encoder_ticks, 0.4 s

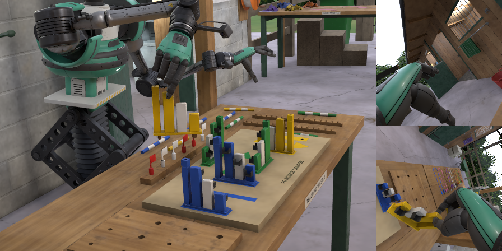R joints 124 68 -112 87 56 -111 73, 463 -540 1081, -35 -17 -92, 29 -95 7, 0, tips 15 37 123, 16 58 124, 7 45 63, -10 42 56, -22 41 51. L joints 12 23 -15 117 -48 -64 62, 570 318 969, 63 43 -65, -53 -37 -76, 96, tips 15 12 123, 21 -106 124, 4 -106 125, -13 -107 122, -28 -104 102. Torso joints 256. Base. Camera 811 -1593 1345, -27 92 -30, 96 26 -6
3459,2821,777,3039,2683,780,2880,0,15,37,123,16,58,124,7,45,63,-10,42,56,-22,41,51,2182,2307,1877,3374,1503,1319,2753,96,15,12,123,21,-106,124,4,-106,125,-13,-107,122,-28,-104,102,256,0,0,2048

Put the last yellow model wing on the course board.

3480,2787,787,3176,2701,906,2761,0,19,63,111,21,33,112,7,44,64,-10,42,56,-21,41,51,2183,2307,1878,3376,1504,1318,2751,96,15,12,123,21,-106,124,4,-106,125,-13,-107,122,-28,-104,102,255,0,0,2048
